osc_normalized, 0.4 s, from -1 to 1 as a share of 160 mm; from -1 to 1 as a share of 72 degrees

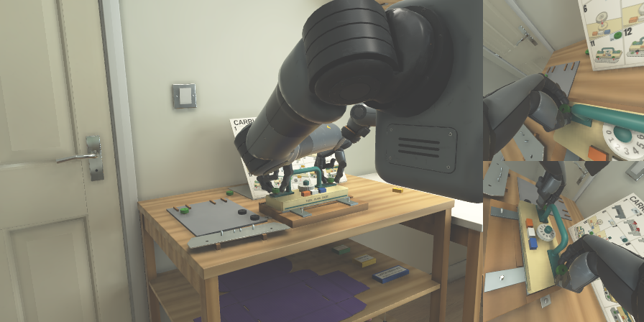R 635 -240 77, -1 -1 -100, 69 73 -1, 21, tips 17 28 123, 25 65 125, 6 66 124, -13 40 66. L 637 -36 80, 2 1 -100, -73 -69 -2, 17, tips 16 -31 122, 25 -64 124, 6 -66 124, -13 -40 63. Base. Camera -252 546 356, 87 -46 -18, -47 -88 -4

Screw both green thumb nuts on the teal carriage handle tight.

[0.007, 0.003, 0.000, -0.009, -0.001, -0.583, 0.96, 0.007, 0.070, -0.029, -0.004, -0.041, -0.017, 0.000, -0.032, -0.018, 0.001, 0.000, -0.031, -0.011, -0.005, -0.002, 0.003, 0.012, -0.582, 0.97, 0.004, -0.030, -0.014, -0.002, 0.024, -0.003, 0.000, 0.022, -0.006, 0.000, -0.003, -0.026, 0.000, 0.000, 0.000]
